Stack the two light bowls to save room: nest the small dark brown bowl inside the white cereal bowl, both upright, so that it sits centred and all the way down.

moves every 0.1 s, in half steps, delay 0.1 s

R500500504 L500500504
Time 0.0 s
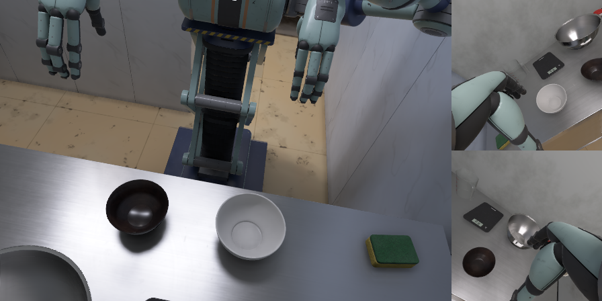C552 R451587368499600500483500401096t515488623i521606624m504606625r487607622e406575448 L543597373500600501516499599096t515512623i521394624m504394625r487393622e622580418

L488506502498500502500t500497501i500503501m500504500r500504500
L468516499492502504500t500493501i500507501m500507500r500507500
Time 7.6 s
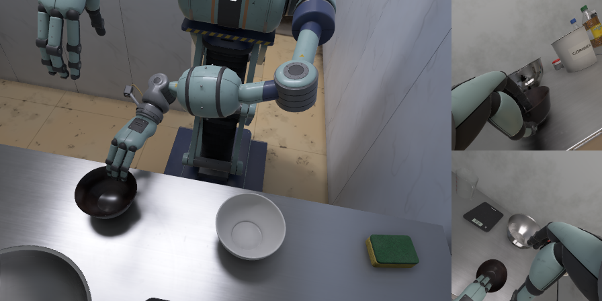C552 R451587368499600501483500401096t515488623i521606624m504606625r487607622e406576448 L452667364472583452522555581019t515471624i521437625m504436625r488436622e552621400

Lt500496500i500505500m500505500r500505500
Lt500496500i500506500m500505500r500505500
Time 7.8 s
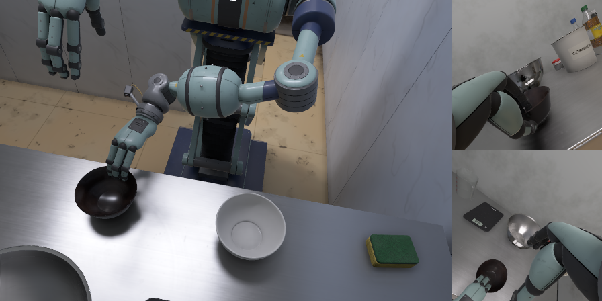C552 R451587368499600501483500401096t515488623i521606624m504606625r487607622e406576448 L452667364472583452522555581014t515468624i521440626m504439625r488439622e552621400

Lt500496500i500506500m500505500r500505500
Lt499496500i500506500m500505500r500505500
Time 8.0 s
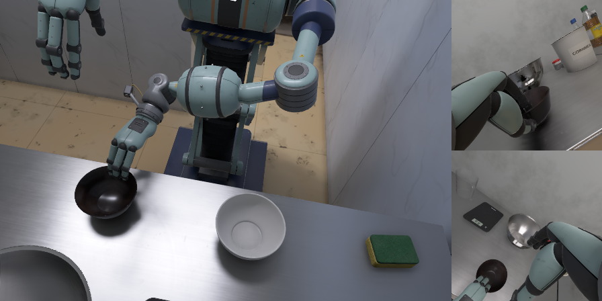C552 R451587368499600501483500401096t515488623i521606624m504606625r487607622e406576448 L452667364472583452522555581008t516466624i521443626m504442625r488442622e552621400

Lt499496500i500505500m500505500r500501500
Li500502499m500505500
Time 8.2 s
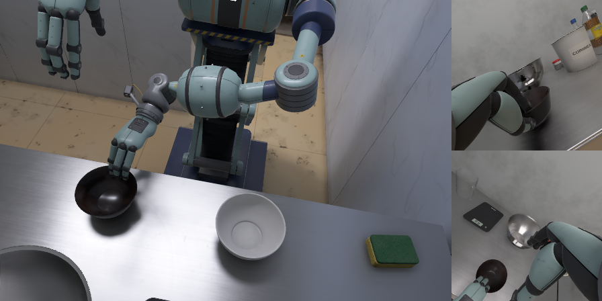C552 R451587368499600501483500401096t515488623i521606624m504606625r487607622e406576448 L452667364472583452522555581004t515464624i521446626m504445625r488444622e552621400

Lt501493498i500506498m500501499r500502499
Lt502481492i499513494m500503497r500504498
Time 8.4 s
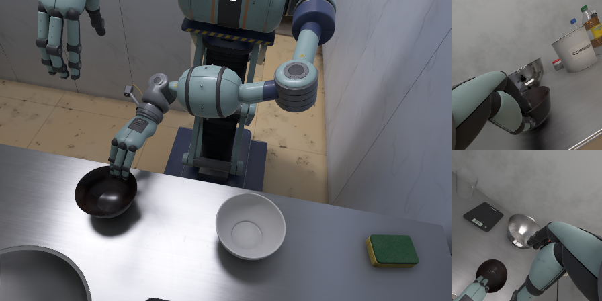C552 R451587368499600501483500401096t515488623i521606624m504606625r487607622e406576448 L452667364472583452522555581002t515464625i521447626m504448626r488444622e552621400

Lt504469485i498520491m501506496r501505498
Lt504468483i498521489m501508495r501505498
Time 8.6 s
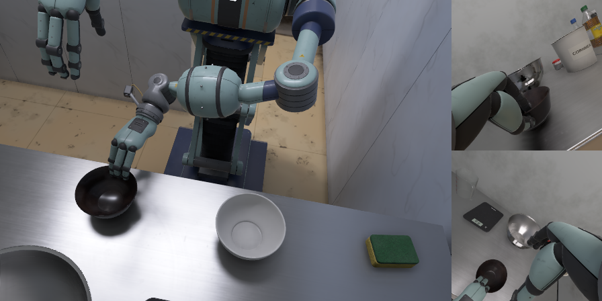C552 R451587368499600501483500401096t515488623i521606624m504606625r487607622e406576448 L452667364472583452522555581000t516462624i521447626m504448624r487445622e552621400

L500488504i498522489m500508496
L500476504
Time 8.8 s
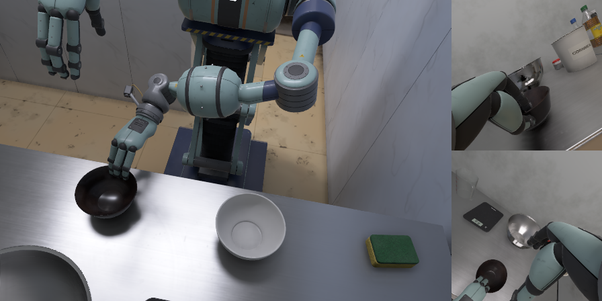C552 R451587368499600501483500401096t515488623i521606624m504606625r487607622e406576448 L452667364472583452522555581000t516461624i522447626m505448624r488445621e552621400

L502460504t503469484
L502446504i498523489
